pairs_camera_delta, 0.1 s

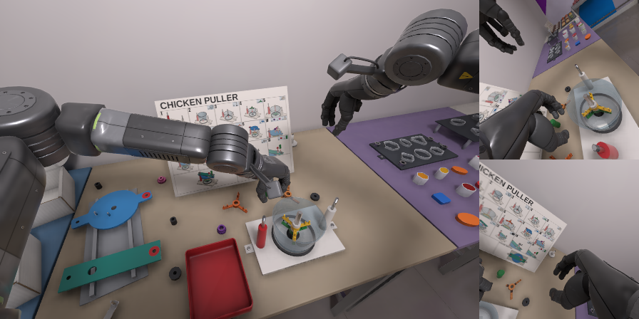R 223 -81 485, 0 72 70, -10 -70 71, 24, tips 15 27 125, 24 67 125, 6 66 126, -10 40 66, -21 39 59. L 81 89 521, 4 73 68, -81 42 -40, 29, tips 15 -25 124, 24 -69 125, 6 -69 125, -10 -40 65, -22 -39 58. Base. Camera 546, 0 -75 -66

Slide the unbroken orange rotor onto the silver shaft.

R: position x=+0 y=+0 z=+0 rotation rx=-0.1 ry=+0.0 rz=+0.0 grip=-1 thumb thumb_x=+0 thumb_y=+0 thumb_z=+0 index index_x=+0 index_y=+0 index_z=+0 middle middle_x=+0 middle_y=+0 middle_z=+0 little little_x=+0 little_y=+0 little_z=+0 | L: position x=-39 y=+4 z=+38 rotation rx=-0.1 ry=-14.7 rz=-12.8 grip=-1 thumb thumb_x=+0 thumb_y=+0 thumb_z=+0 index index_x=+0 index_y=+0 index_z=+0 middle middle_x=+0 middle_y=+0 middle_z=+0 ring ring_x=+0 ring_y=+0 ring_z=+1 little little_x=+1 little_y=+0 little_z=+2 | base forward=+0 left=+0 turn_left=+0.0
